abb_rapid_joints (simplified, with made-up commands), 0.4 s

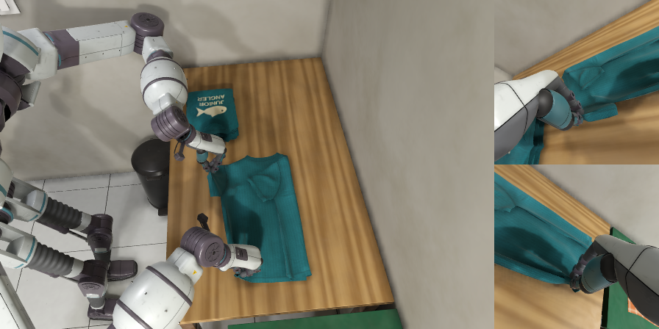R joints 63 56 -54 114 40 -73 52, 670 -265 54, -11 0 -99, 99 -1 -11, 0, tips 22 48 154, 30 65 155, 9 62 155. L joints 89 43 -84 126 38 -94 95, 596 80 110, -10 -3 -99, -96 -25 11, 0, tips 21 -48 154, 31 -63 155, 6 -62 154. Torso joints 472. Base. Camera 684 -688 1181, 2 58 -81, 100 -9 -3
T_ROB_R: MoveAbsJ [63.5,56.5,-54.2,113.9,39.7,-72.6,52.3], v10, fine, tool0;
T_ROB_R: g_MoveTo 0.0;
T_ROB_R: Set_thumb [21.9,48.3,154.4];
T_ROB_R: Set_index [30.1,65.1,155.4];
T_ROB_R: Set_middle [9.4,62.3,155.0];
T_ROB_L: MoveAbsJ [88.9,43.0,-83.7,125.9,38.1,-94.1,94.6], v10, fine, tool0;
T_ROB_L: g_MoveTo 0.0;
T_ROB_L: Set_thumb [20.9,-48.2,153.7];
T_ROB_L: Set_index [30.7,-63.3,155.1];
T_ROB_L: Set_middle [5.9,-62.1,154.2];
Set_torso [472.1];
Set_base [0.0,0.0,0.0];

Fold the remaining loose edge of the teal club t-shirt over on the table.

T_ROB_R: MoveAbsJ [66.7,53.9,-54.4,109.2,46.8,-77.5,48.0], v50, fine, tool0;
T_ROB_R: Set_thumb [26.4,90.7,133.6];
T_ROB_R: Set_index [28.3,38.1,142.4];
T_ROB_R: Set_middle [7.4,48.1,147.2];
T_ROB_L: MoveAbsJ [91.9,42.0,-79.7,116.4,49.8,-88.3,80.5], v150, fine, tool0;
T_ROB_L: Set_thumb [26.1,-87.7,134.8];
T_ROB_L: Set_index [27.9,-37.2,142.2];
T_ROB_L: Set_middle [6.6,-51.1,147.6];
Set_base [-0.1,-0.1,0.0];
